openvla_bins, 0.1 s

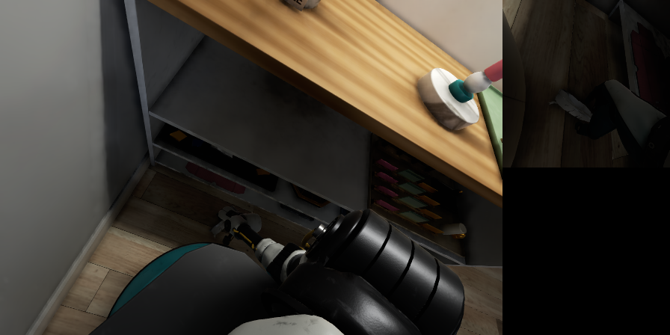R -124 258 974, -18 54 82, -72 -64 27, 28, tips 15 17 124, 15 77 125, 6 44 75, -10 40 67, -21 39 60. Base. Head -46 46. Camera 1017, 35 -35 -87

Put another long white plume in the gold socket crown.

127 129 129 128 128 128 76 128 128 128 128 128 128 128 128 128 128 128 128 128 128 128 128 128 128 128 128
